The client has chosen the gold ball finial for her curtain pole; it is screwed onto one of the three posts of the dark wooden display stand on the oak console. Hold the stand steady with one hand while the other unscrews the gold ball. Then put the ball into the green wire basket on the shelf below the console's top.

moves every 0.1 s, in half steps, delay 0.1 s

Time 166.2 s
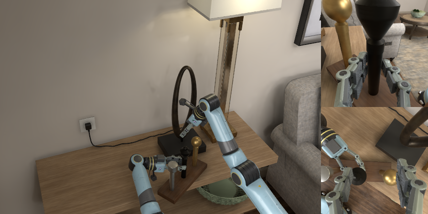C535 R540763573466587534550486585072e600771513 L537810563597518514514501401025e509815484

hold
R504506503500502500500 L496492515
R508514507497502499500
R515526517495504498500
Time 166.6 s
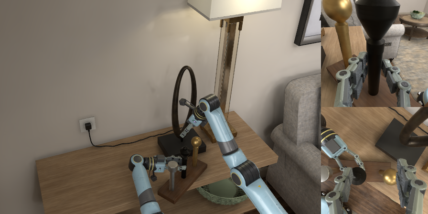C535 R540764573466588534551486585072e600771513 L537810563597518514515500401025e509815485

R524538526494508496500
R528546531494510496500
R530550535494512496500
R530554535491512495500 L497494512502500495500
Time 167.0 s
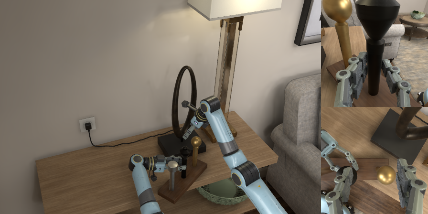C535 R545772578470590532556489582072e601775516 L537810563597518514515500401025e509815485

R529556533491512495500
R525558524488512494500
R518558514487512495500 L496494515
R515554504486512493500
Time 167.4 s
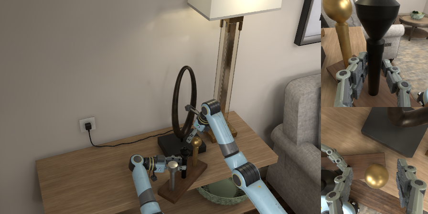C535 R551784584476593527563493577072e603780519 L537810563597517514514500401025e509815484

R513546498486512493500
R510532498488510494500
R505520497492506497500
hold
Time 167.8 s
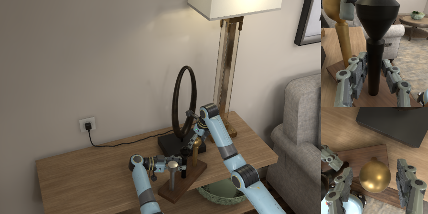C535 R553793583482596520569497573072e603784520 L537810563597517514515500401025e509815484

R501504502
R502500504500500500460
R502500504500500500460
R499500503500500500460
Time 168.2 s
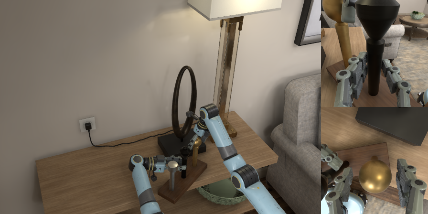C535 R553794583482596520569498572070e603785520 L537810563597517514515501401025e509815484

R499502503500500500460
R499502503500500500460
R499502503498500501490
R499502503497500499490
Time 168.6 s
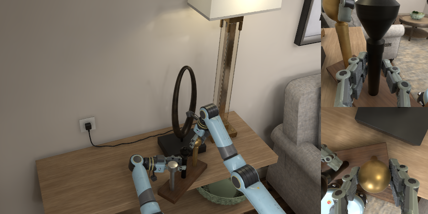C535 R554794583482596520569498572049e603785520 L537810563598517514514501401025e509815484

R499500503500500500490
hold
hold
hold
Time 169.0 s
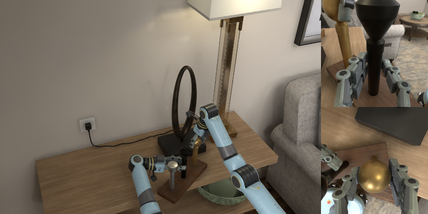C535 R553793583483596520569498572048e603785520 L537810563598517514514501401025e509815484

hold
R499502503506456490500
R499502503516410482500
R501502502520392477500
R501502502520392477490
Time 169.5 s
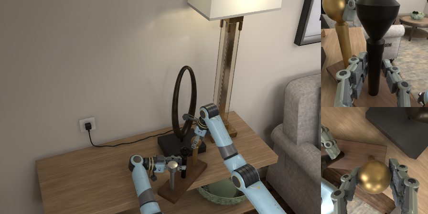C535 R553794583482596519533488594048e603784520 L537810562598517514514501401025e509815484

R499500503520392477490
R499500503522392476490
R497500504522392476500
R497498504523392478500
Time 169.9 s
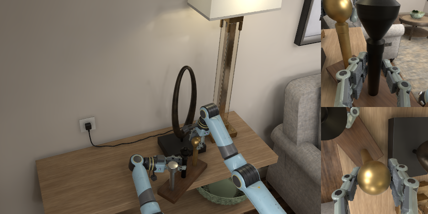C535 R554794583483597518453476585047e604784520 L537810562598517514514503401025e509815484

R497498504522392481500
R500498504521392479500
R500500504521394479500
R502500504522394476490
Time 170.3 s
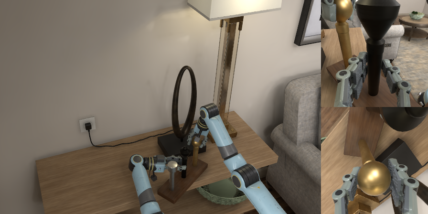C535 R553793583481596519405478520046e603784520 L537810562598516514514501401025e509815485

R502502504521394475500
R504502503522394472490
R504500503522392472490
R504498503524392471490
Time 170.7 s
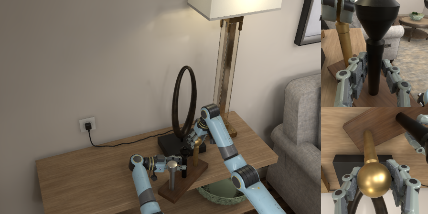C535 R553794583479596518418493443046e604786521 L537810562598516514514501401025e509815485

R504494503524394471490
R502494504523394474500
R500494504526392475490
R501494506526392476490
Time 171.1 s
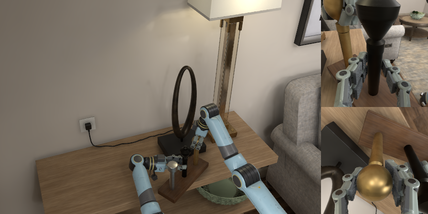C535 R553794582481597516486514402042e604784520 L537809562598516515514504401025e509815485

R499492507526394476490
R499490507527394478500
R498488510528392480500
R497490512529392482500
